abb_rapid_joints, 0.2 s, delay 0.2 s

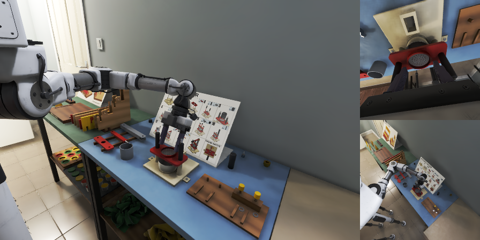R joints -27 87 92 109 -109 -97 -71, 569 -201 114, -40 9 -91, -23 -97 0, 66. Torso joints 649. Base. Camera 66 -458 456, 85 37 -38, 42 -91 6
MoveAbsJ [-26.8,86.8,92.4,109.3,-108.8,-97.2,-70.7], vmax, fine, tool0;
g_MoveTo 66.0;
Set_torso [649.3];
Set_base [0.0,0.0,0.0];

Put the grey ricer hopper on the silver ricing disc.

MoveAbsJ [-29.3,94.0,84.8,112.3,-116.0,-100.0,-79.8], vmax, fine, tool0;
g_MoveTo 75.0;
